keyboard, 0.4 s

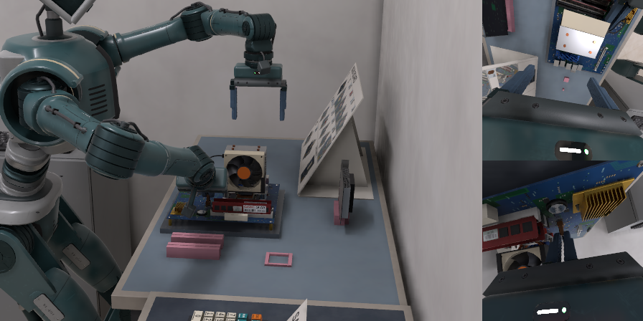R -76 643 1612, 8 61 78, -99 0 10, 7. L 43 479 1704, 1 100 0, -99 1 10, 103. Base. Camera 708, 0 33 94, 100 0 0

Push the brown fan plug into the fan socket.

R> f6 x7
